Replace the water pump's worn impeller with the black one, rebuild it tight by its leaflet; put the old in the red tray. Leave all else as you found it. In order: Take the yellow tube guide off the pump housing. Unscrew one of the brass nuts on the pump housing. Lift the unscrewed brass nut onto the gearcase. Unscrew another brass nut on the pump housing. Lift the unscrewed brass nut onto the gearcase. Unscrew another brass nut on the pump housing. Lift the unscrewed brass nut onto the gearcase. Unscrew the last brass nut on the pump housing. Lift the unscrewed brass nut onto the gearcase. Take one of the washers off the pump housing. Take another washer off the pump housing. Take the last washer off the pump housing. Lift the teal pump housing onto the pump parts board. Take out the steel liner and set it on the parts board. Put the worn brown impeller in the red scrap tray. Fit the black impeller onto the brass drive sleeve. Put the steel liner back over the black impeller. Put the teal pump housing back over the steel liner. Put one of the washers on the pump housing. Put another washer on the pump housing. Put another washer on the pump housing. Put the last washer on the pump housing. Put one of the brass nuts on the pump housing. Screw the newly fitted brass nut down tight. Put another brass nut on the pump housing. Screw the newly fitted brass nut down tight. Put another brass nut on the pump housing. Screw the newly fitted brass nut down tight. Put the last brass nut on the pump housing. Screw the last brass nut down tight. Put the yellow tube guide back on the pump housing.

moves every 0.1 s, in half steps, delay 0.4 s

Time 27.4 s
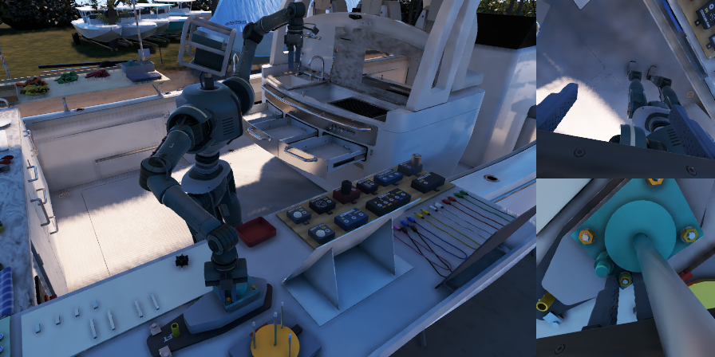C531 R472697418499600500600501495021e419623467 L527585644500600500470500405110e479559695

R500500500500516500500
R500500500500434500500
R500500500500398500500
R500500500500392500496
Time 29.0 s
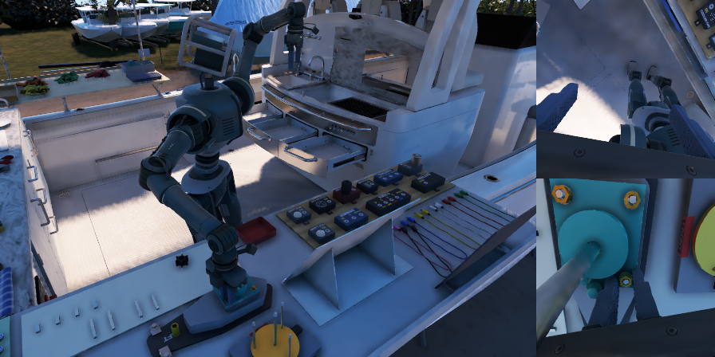C531 R472697418499600500567500425013e418623467 L527585644500600500470500405110e479560695

R500500500500390500500
R500500500500406500510e500494500
R500500500500484500506
R500500500500566500500
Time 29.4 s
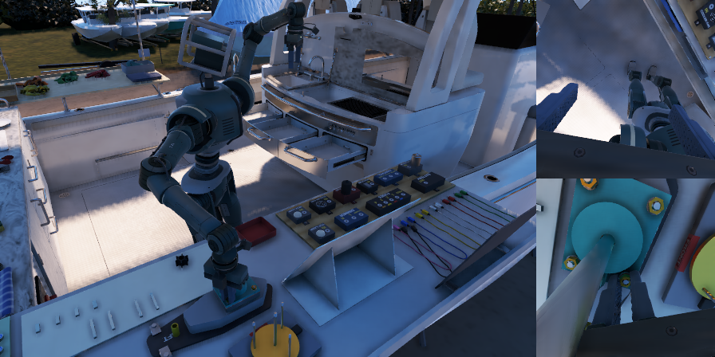C531 R472697418499600500598501481012e418623467 L527585644500600500470500405110e479560695

R500500500500602500500
R500500500500610500500
R500500500500610500500
R500500500500594500491
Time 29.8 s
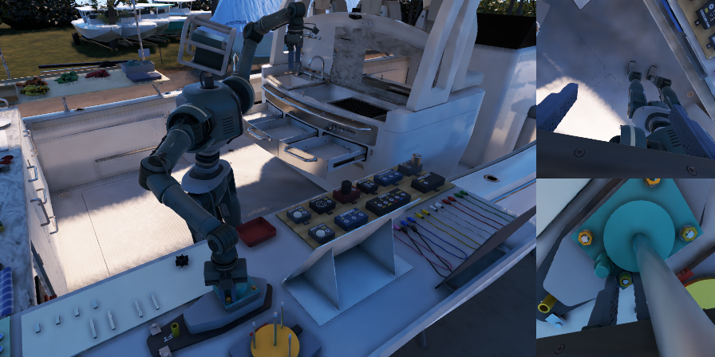C531 R472697418499600500600501495018e418622467 L527585644500600500470500405110e479559696

R500500500500516500500
R500500500500434500500
R500500500500398500500
R500500500500390500496
